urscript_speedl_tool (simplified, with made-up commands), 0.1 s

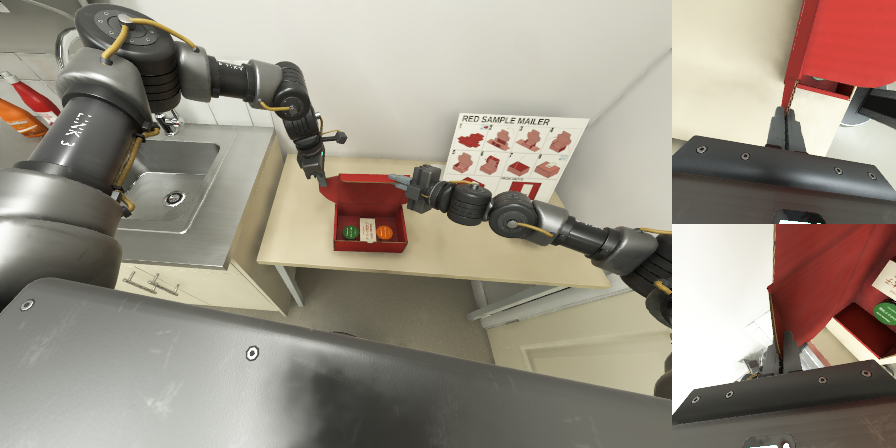R 161 461 449, -62 34 71, -1 89 -45, 2. L -40 513 488, 21 98 0, -2 1 -100, 2. Base. Camera 697, 0 84 54, 100 0 0

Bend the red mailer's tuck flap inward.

right: speedl(in_tool([0.005, -0.040, 0.004, -0.85, 0.03, 0.76]), a=5)
right: rq_move(255)
left: speedl(in_tool([0.000, 0.000, 0.000, 0.00, 0.00, 0.00]), a=5)
left: rq_move(255)
set_base([0.000, 0.000, 0.00])
